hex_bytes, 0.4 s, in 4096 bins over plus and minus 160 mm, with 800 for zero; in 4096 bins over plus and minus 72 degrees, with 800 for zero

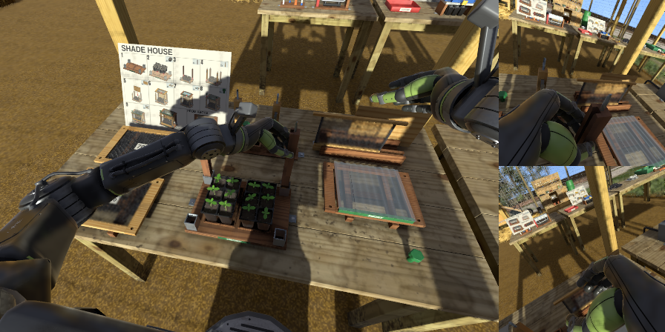R 260 240 383, -46 58 67, 82 0 57, 43, tips 16 18 124, 21 75 125, 4 76 126, -13 76 122, -28 78 109. L 98 401 395, 80 59 -14, -19 3 -98, 17, tips 15 -29 124, 21 -61 125, 4 -62 125, -12 -57 122, -28 -58 109. Base. Head 11 50. Camera 607, 0 76 64, 100 0 0

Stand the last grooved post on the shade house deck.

8008008008008008008E88008008008008008008008008008008008008008008007E17FE8338028027EBF8A800800800800800800800800800800800800800800800800800800800800
